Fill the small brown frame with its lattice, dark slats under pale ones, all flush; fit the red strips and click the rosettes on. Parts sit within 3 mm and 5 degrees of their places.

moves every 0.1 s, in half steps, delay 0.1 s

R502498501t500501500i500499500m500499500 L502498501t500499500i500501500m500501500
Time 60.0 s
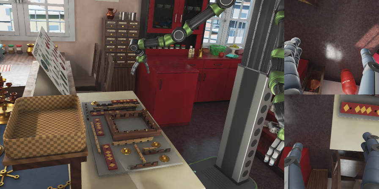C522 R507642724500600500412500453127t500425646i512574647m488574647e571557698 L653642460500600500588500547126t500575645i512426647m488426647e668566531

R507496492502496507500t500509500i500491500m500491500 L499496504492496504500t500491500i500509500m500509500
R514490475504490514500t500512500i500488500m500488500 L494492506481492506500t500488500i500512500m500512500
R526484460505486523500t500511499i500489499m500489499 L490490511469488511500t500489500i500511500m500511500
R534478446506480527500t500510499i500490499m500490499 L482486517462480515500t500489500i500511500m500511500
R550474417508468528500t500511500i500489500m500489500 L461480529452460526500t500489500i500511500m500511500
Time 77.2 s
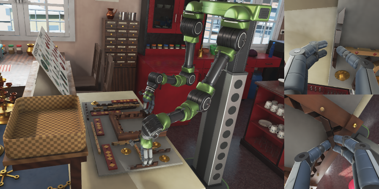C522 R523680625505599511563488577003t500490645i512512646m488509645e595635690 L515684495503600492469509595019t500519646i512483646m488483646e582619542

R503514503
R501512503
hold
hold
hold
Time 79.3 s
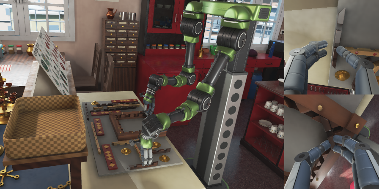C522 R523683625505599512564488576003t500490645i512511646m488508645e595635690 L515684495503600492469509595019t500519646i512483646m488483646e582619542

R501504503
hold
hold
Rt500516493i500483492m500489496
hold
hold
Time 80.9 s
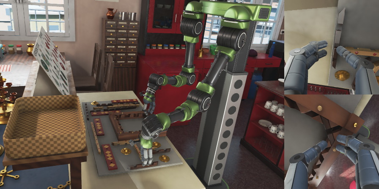C522 R523680625505599511564488576020t500481645i512519646m488517646e595635690 L515684495503600492469509595019t500519646i512483646m488483646e582619542

Ri500499500
hold
hold
R483484513500496500500 L489488503
R459472529500490500500 L477482505
R424474551498478499500 L467490506
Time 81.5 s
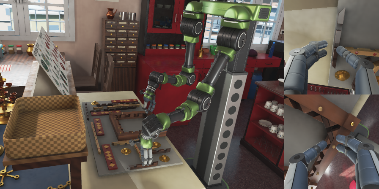C522 R522677626505599512563488577020t500481645i512518646m488518646e594635689 L514684495503600492469509595019t500519646i512483646m488483646e581618541

R395488571496468499500 L465504505
R374502583496460499500 L475508505
R366508589496456501500 L486504504
R363512590497452501500 L497500503
R365512593497450501500 L501498503
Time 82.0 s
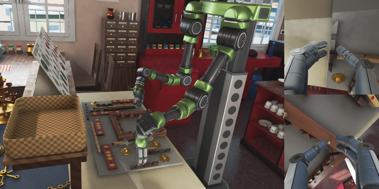C522 R499676640503599510542489590020t500481645i512518646m488518646e581635681 L508684496503600492469509595019t500519646i512483646m488483646e577615540

R363514592497446501500
R365516591498444499500
R368520588498444499500
R377520582498444499500
R392520574498450499500
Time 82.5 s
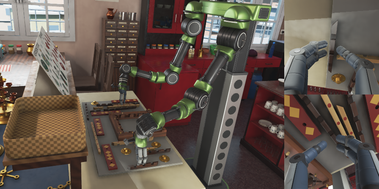C522 R470680659501600509505491599020t500481645i512518646m488518646e554629681 L508684496503600492469509595019t500519646i512483646m488483646e577615540

R408518563499456502500
R430518549499466502500
R448516536499474502500
R470512520500484500500
R486506510
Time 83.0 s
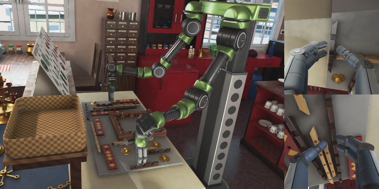C522 R453684670498600508477492597020t500481645i512518646m488518646e536620683 L508684496503600492469509595019t500519646i512483646m488483646e577615540

hold
hold
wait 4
R503498499
hold
hold
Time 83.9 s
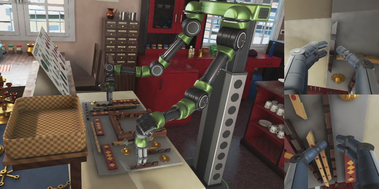C522 R452684670498600508475492597020t500481645i512518646m488518646e535620683 L508684496503600492469509595019t500519646i512483646m488483646e577615540

hold
R502508501500498500500
R502518501
R502530501
R502532501
R502526501
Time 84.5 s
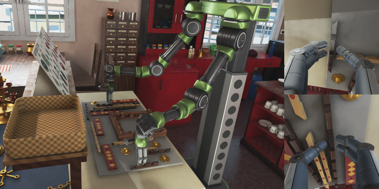C522 R452688670498600508475492596020t500481645i512518646m488518646e535619683 L508684496503600492469509595019t500519646i512483646m488483646e577615540

hold
hold
hold
hold
Rt500504500i500495500m500495500
hold
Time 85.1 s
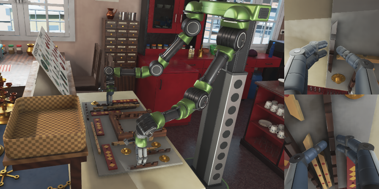C522 R452690670498600508475492596016t500483645i512516647m488515647e534619683 L508684496503600492469509595019t500519646i512483646m488483646e577615540

Rt500504500i500495500m500495500
Rt500504500i500495500m500495500
Rt500504500i500495500m500495500
R502492501t500501500i500499500m500499500
R504464501t500507497i500495498m500495498
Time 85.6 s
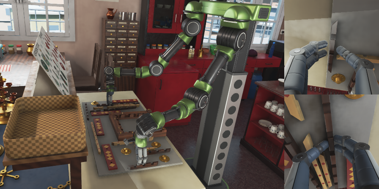C522 R452690670498600508475492596010t500485646i512512647m488512647e534619683 L508684496503600492469509595019t500519646i512483646m488483646e577615540

R504436499t500514493i500490495m500489495
R506432496t500519490i500486493m500485493
R509448486500504500500t500517492
R523456461500514500500i500486494m500484493
R539454431500526500500
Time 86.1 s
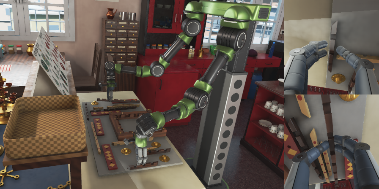C522 R454679667498600508479492597007t500488644i512511646m488511647e537621682 L508684496503600492469509595019t500519646i512483646m488483646e577615540

R558448399500536500500
R569448377500542500500
R577456365500544500500
R581468360500546500500
R582482358501546498500
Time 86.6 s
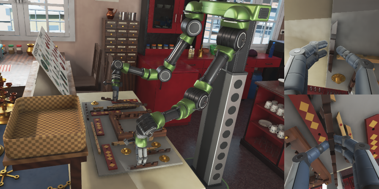C522 R468670641500600509509491599007t500488644i512511646m488511647e551628675 L508684496503600492469509595019t500519646i512483646m488483646e577615540

R582494358501548498500
R578504363500546500500
R573512372500542500500
R563526390500536500500
R552536410500530500500
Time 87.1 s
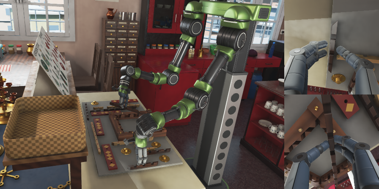C522 R482671616503599510536489593007t500488644i512511646m488511647e561630668 L508684496503600492469509595019t500519646i512483646m488483646e577615540

R538544435500522500500
R527540456500514500500
R516528478500508500500
hold
R504504499
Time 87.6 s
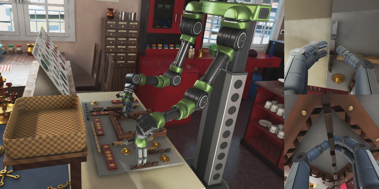C522 R488678606505599510546489588007t500488644i512511646m488511647e563631666 L508684496503600492469509595019t500519646i512483646m488483646e577615540

hold
hold
R499508504498502499500
R498518506
R498522506498504499500
R501518504
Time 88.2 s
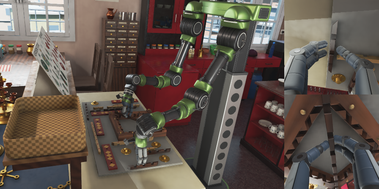C522 R487681606505599509547489588007t500488644i512511646m488511647e564631667 L508684496503600492469509595019t500519646i512483646m488483646e577615540

R501516503
R501512503
R501508503
Rm500484492
hold
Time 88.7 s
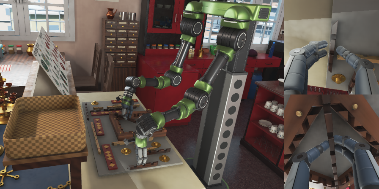C522 R488684607505599509547490587007t500488644i512511646m488511647e564631667 L508684496503600492469509595019t500519646i512483646m488483646e577615540

hold
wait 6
R500496500500498500500
hold
hold
R502498501
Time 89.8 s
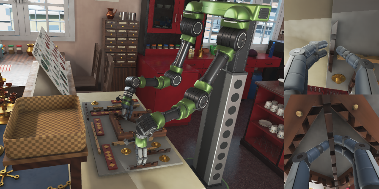C522 R487683606505599509547489588007t500488644i512511646m488511646e564631667 L508684496503600492469509595019t500519646i512483646m488483646e577615540

R502500501
R501500503
R501500504
R501500504500502500500
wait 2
Rt500515494m500483492
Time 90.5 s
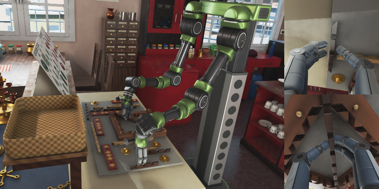C522 R487684607505599509547489587007t500488644i512511646m488511646e564631667 L508684496503600492469509595019t500519646i512483646m488483646e577615540

R501498503
hold
R503498503
hold
R504496506
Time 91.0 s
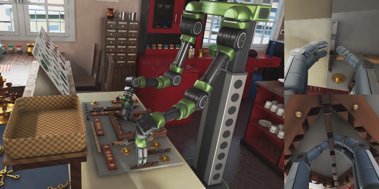C522 R487684607505599509547489587007t500487645i512511646m488511646e564631667 L508684496503600492469509595019t500519646i512483646m488483646e577615540

hold
hold
R503498503
R501500503
R500500500
R498500499
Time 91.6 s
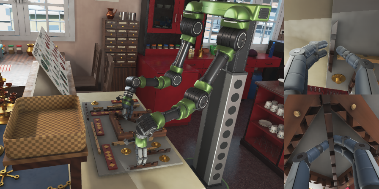C522 R488684607505599509547489587007t500487645i512511646m488511646e564631667 L508684496503600492469509595019t500519646i512483646m488483646e577615540

hold
hold
hold
R500498500495498496500
R500496500490498492500
R500496500490498492500
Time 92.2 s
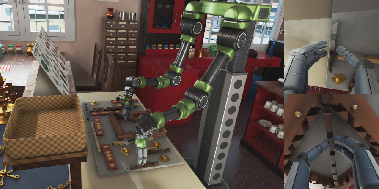C522 R487684607506599508547490588007t500487645i512510646m488511646e563631667 L508684496503600492469509595019t500519646i512483646m488483646e577615540

R500498500
R501498498496500499500
R502500501
R503500503
R502500507
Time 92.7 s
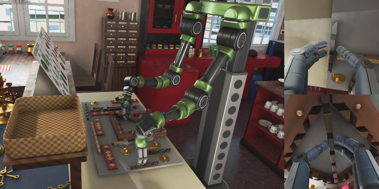C522 R487684606509600504546492588007t500487645i512510646m488511646e563631667 L508684496503600492469509595019t500519646i512483646m488483646e577615540

hold
hold
hold
hold
R503498505496502494500
R504498508493502489500
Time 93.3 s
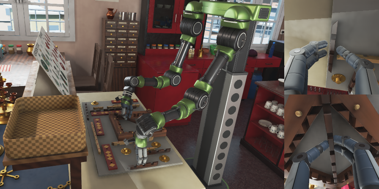C522 R487684607509600504546492588007t500487645i512510646m488511646e563631668 L508684496503600492469509595019t500519646i512483646m488483646e577615540

R504498508
R504498508t500517492i500487495m500484492
hold
hold
R501500503
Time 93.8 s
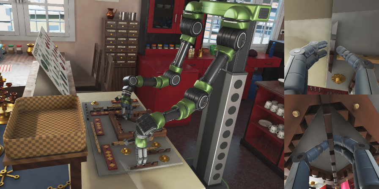C522 R488683607513599501547493588007t500487645i512510646m488510646e563631668 L508684496503600492469509595019t500519646i512483646m488483646e577615540

R500500500
hold
hold
R500498500
hold
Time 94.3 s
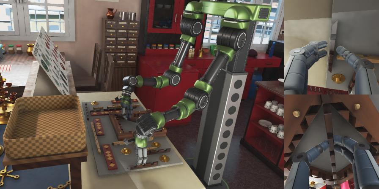C522 R488684607513599501547493588007t500487645i512510646m488510646e562631668 L508684496503600492469509595019t500519646i512483646m488483646e577615540

hold
hold
R503498503499500502500
R504496506501498504500
hold
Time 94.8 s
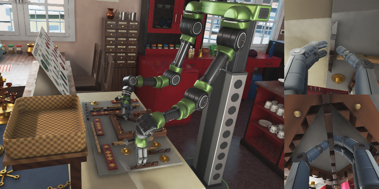C522 R488684607512599501546493588007t500487645i512510646m488510646e563631668 L508684496503600492469509595019t500519646i512483646m488483646e577615540

R503496505
R503498505
hold
R501500503
R502500501500502500500
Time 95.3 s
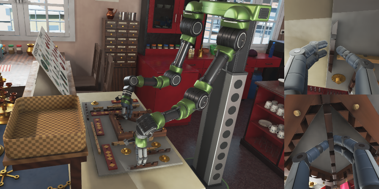C522 R488683608511599502546493589007t500487645i512510646m488510646e563631668 L508684496503600492469509595019t500519646i512483646m488483646e577615540

hold
R502500501
hold
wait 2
R501504503
R501512503
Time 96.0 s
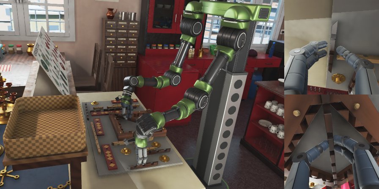C522 R488684607511599502547493588007t500487645i512510646m488510646e563631668 L508684496503600492469509595019t500519646i512483646m488483646e577615540

R501518503
R501518503
hold
hold
R502500501
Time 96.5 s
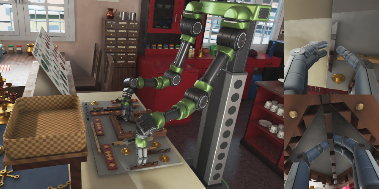C522 R488687607511599502547493588007t500487645i512510646m488510646e563631668 L508684496503600492469509595019t500519646i512483646m488483646e577615540

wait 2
Rt500509497i500493498m500492497
R501498503499500502500t500499500i500499500m500499500
R501496503t500498500i500501500m500501500
R501490503t500498500i500503500m500503500
R499478502t500497500i500504500m500504500
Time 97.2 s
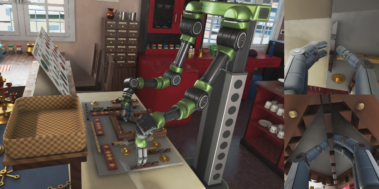C522 R488687607510599502547494588011t500484645i512512647m488512646e564631668 L508684496503600492469509595019t500519646i512483646m488483646e577615540

R499466502
R499456502t500499500i500504500m500503500
R501456503t500499500m500503500
R502468501
R502482501501500498500
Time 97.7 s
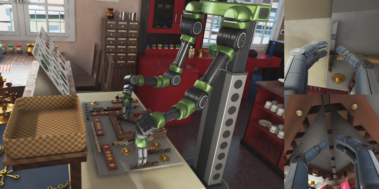C522 R488679607510599502547494588018t500482645i512517647m488517647e563631668 L508684496503600492469509595019t500519646i512483646m488483646e577615540

Ri500501500
R501498503
hold
hold
hold
L503508503499498502500
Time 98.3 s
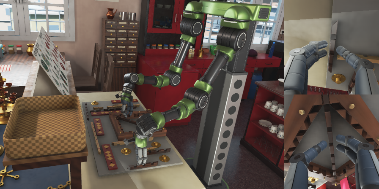C522 R488679607511599502547493588019t500481645i512518647m488517647e563631668 L508684496503600492469509595019t500519646i512483646m488483646e577615540

L503518503
L505530504
L503532503
L501524503
hold
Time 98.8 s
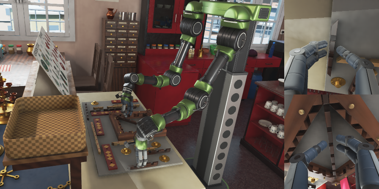C522 R488679607511599502547493588019t500481645i512518647m488517647e563631668 L509690496502600492468508594019t500519646i512483646m488483646e577615540

L501502503
hold
hold
Lt500495500i500504500m500504500
hold
Lt500495500i500504500m500504500
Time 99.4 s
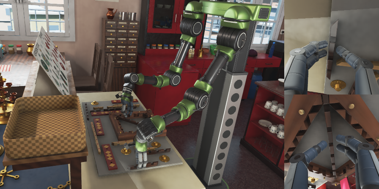C522 R488679607511599502547493588019t500481645i512518647m488517647e563631668 L509690496502600492468509594014t500516646i512485646m488485646e577615540

Lt500495500i500504500m500504500
Lt500495500i500504500m500504500
L501496503t500499499i500501500m500501500
L501488503t500492496i500505498m500505498
L501478503t500485492i500511495m500511495
L501478503t500481490i500514493m500514493
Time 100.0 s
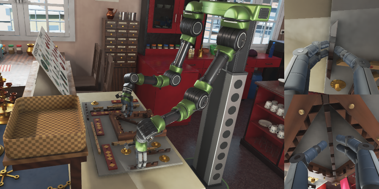C522 R488679607511599502547493588019t500481645i512518647m488517647e563631668 L509689496502600492468509594008t500513645i512488647m488487647e577615540

L501484503t500482492i500514494m500514494
Lt500483492
Lm500514494
hold
hold
R482482511499506504500 L498474520500504500500
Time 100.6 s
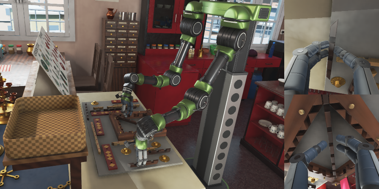C522 R488679607511599502547493588019t500481645i512518647m488517647e563631668 L509687496502600492468509594006t500511644i512488646m488488646e578616540

R459466522498516506500 L491452546500510500500
R421464542496530511500 L479444590500522500500
R393474558495540515500 L471452629497532501500
R370488569493546517500 L466462657496540505500
R360494574492550518500 L464470669492544510500
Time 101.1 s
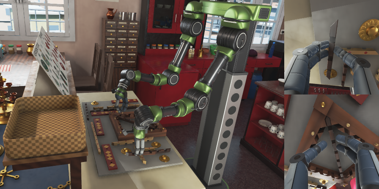C522 R469674617503600497566501575019t500481645i512518647m488517647e558629668 L503678518499599490487510599006t500511644i512488646m488488646e579621550

R360502576490550518500 L463474671493546515500
R360508574490548518500 L465478674493546515500
R360518574488546517500 L463480671496546513500
R361524573488544517500 L463486671497546510500
R366530570486542517500 L463494667497546503500
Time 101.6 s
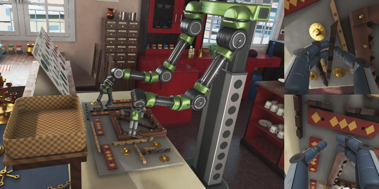C522 R442676630491599491585513551019t500481645i512518647m488517647e545624670 L496674550487598487515514598006t500511644i512488646m488488646e582626566

R373530566486538517500 L465504661499544497500
R388530558489532515500 L467512641499538489500
R406528549490526511500 L472518617499532483500
R429526538492520510500 L480520588500524481500t500484493i500514494m500515494
R449522528494516506500 L487520561501516484500
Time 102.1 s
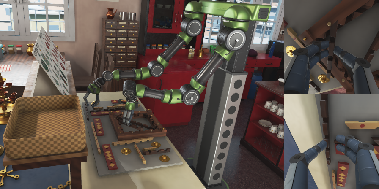C522 R417683642479597486593524528019t500481645i512518647m488517647e529614672 L488677579492599489543513589006t500512644i512488646m488488646e573622575

R472514516496510505500 L493514534
L499506515501504496500
hold
hold
hold
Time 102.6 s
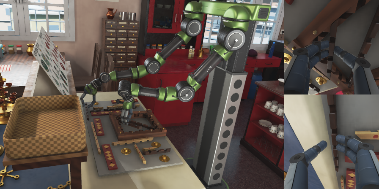C522 R414684644477596485593526524019t500481645i512518647m488517647e526611672 L488679583495599490546511588006t500512645i512488646m488488646e569620576

hold
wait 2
R503496497 L501500498
hold
hold
L503498499
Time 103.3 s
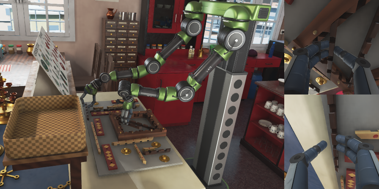C522 R414684644477596485593526524019t500481645i512518647m488517647e526611672 L488679582495599490546511588006t500512645i512488646m488488646e569620576

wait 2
L503506499
L501514498500502500500
L501518498
L501516498
L503514499
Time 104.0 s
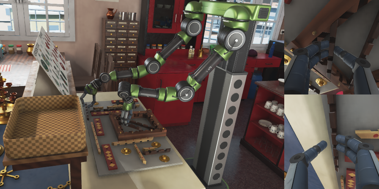C522 R414684644477596485593526524019t500481645i512518647m488517647e526611672 L488681582495599490546511588006t500512645i512488646m488488646e569619576

L503512499
hold
hold
hold
hold
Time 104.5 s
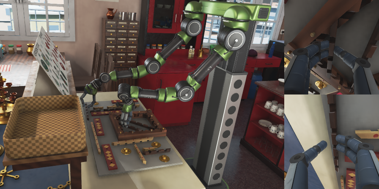C522 R414684644477596485593526524019t500481645i512518647m488517647e526611672 L488683582495599490546511588006t500512645i512488646m488488646e569619576

L502504501
L502510501
L502514501
L503512499
L503508499
hold
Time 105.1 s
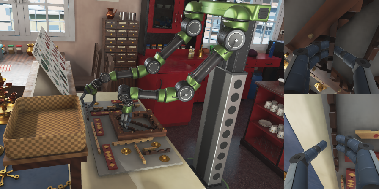C522 R414684644477596485593526524019t500481645i512518647m488517647e526611672 L487686582495599490546511588006t500512645i512488646m488488646e568619576

hold
Lt500485494i500515494m500515493
hold
hold
R503508497 Lt500492497i500507497m500507497
